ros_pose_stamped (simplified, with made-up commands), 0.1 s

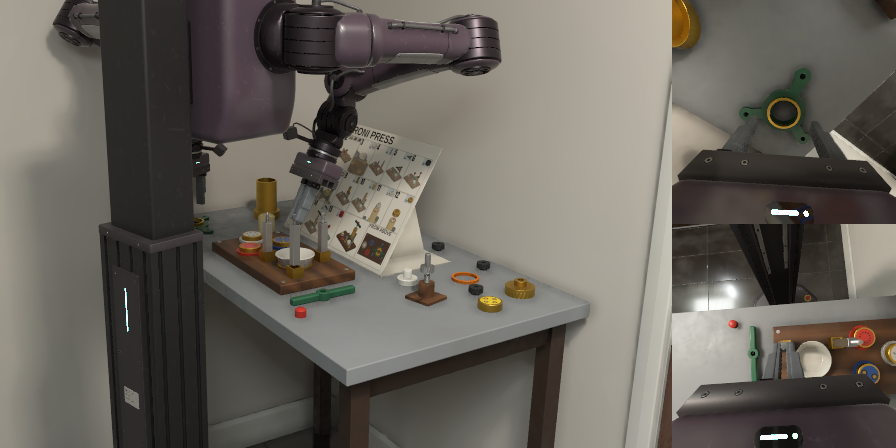R 204 -49 151, -43 9 -90, 23 97 -1, 7. L 300 433 61, 0 0 -100, -95 -31 0, 76. Base. Camera -944 -1235 630, 70 66 -29, 69 -72 2
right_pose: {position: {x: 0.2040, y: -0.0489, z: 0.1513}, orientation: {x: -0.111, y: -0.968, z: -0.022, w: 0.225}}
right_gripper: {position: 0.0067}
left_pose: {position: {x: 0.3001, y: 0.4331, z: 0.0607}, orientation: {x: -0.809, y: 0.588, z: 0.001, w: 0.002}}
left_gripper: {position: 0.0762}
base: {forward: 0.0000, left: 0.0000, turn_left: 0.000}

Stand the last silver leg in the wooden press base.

right_pose: {position: {x: 0.2046, y: -0.0490, z: 0.1442}, orientation: {x: -0.109, y: -0.967, z: -0.023, w: 0.227}}
right_gripper: {position: 0.0004}
left_pose: {position: {x: 0.3001, y: 0.4329, z: 0.0609}, orientation: {x: -0.809, y: 0.588, z: 0.001, w: 0.002}}
base: {forward: 0.0000, left: -0.0002, turn_left: 0.000}
